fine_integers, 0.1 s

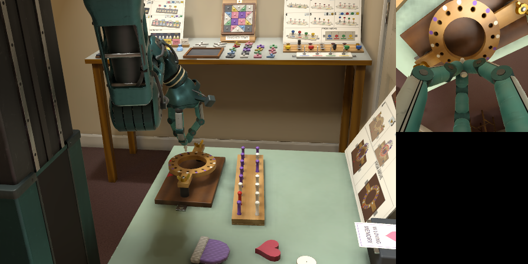R 77 394 116, 0 0 -100, -87 -49 0, 1, tips 0 -7 151, 9 5 152, -8 5 152. Base. Camera 336 -643 595, -19 90 -40, 98 19 -5
7674,39418,11620,-27090,15873,-35,91,0,-705,15126,882,509,15177,-783,452,15186,0,0,0

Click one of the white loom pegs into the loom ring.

5163,39707,10910,-27562,15039,-35,1596,0,1074,14037,-1645,-949,13222,1676,-924,13249,-3,0,2
